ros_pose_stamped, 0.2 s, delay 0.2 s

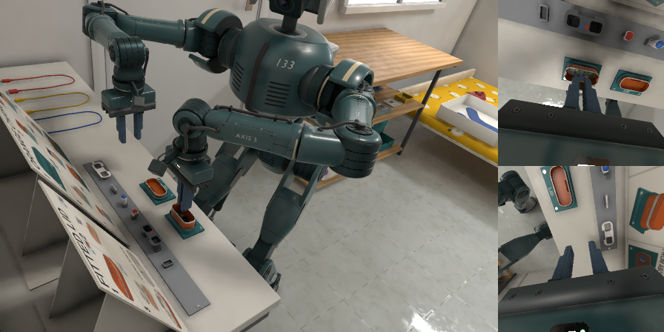R 425 -152 892, -1 1 -100, 97 -26 -1, 28. L 468 71 852, 1 1 -100, -26 -96 -1, 8. Base. Camera 959 471 1429, -72 -38 -58, -57 80 17
right_pose: {position: {x: 0.4251, y: -0.1521, z: 0.8924}, orientation: {x: -0.793, y: -0.609, z: 0.000, w: 0.006}}
right_gripper: {position: 0.0277}
left_pose: {position: {x: 0.4678, y: 0.0712, z: 0.8522}, orientation: {x: -0.991, y: 0.133, z: -0.003, w: 0.004}}
left_gripper: {position: 0.0078}
base: {forward: 0.0000, left: 0.0000, turn_left: 0.000}

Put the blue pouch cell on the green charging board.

right_pose: {position: {x: 0.4251, y: -0.1520, z: 0.8923}, orientation: {x: -0.793, y: -0.609, z: 0.000, w: 0.006}}
left_pose: {position: {x: 0.4662, y: 0.0699, z: 0.8461}, orientation: {x: -0.991, y: 0.133, z: 0.001, w: 0.013}}
left_gripper: {position: 0.0003}
